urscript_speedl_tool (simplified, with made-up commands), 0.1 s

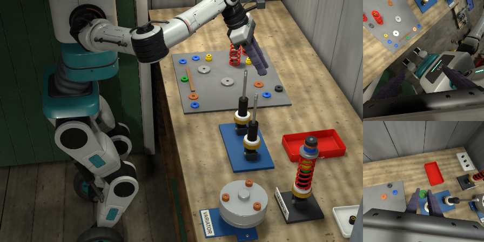R 248 884 1379, 49 87 -12, -24 1 -97, 25. L -125 657 1784, -22 91 -36, -36 -42 -83, 128. Base. Camera 1124, 0 62 78, 100 1 0

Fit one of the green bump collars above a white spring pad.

right: speedl(in_tool([0.059, 0.214, -0.093, -0.11, 0.01, 0.18]), a=5)
right: rq_move(255)
left: speedl(in_tool([0.000, 0.000, 0.000, 0.00, 0.00, 0.00]), a=5)
left: rq_move(0)
set_base([0.000, 0.000, 0.00])
